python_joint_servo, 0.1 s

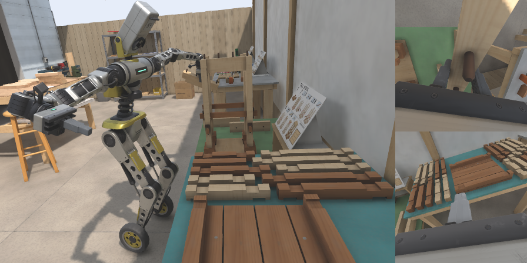R joints -12 79 46 42 -61 72 -68, 386 -739 634, 92 11 -37, 13 -99 2, 0. L joints 17 100 -53 36 -71 62 -56, 138 859 500, -11 37 -92, -2 93 37, 38. Torso joints 398. Base. Camera 930 -1254 855, -36 87 -35, 93 35 -8
right.servo_j([-0.207, 1.376, 0.800, 0.741, -1.073, 1.257, -1.190])
right.gripper.move(0.000)
left.servo_j([0.293, 1.748, -0.928, 0.624, -1.244, 1.083, -0.976])
left.gripper.move(0.038)
torso.move(0.398)
base.move(0.000, 0.000, 0.000)

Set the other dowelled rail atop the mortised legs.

right.servo_j([-0.204, 1.378, 0.792, 0.733, -1.066, 1.258, -1.195])
left.servo_j([0.265, 1.817, -0.763, 0.691, -1.325, 1.178, -0.868])
left.gripper.move(0.001)
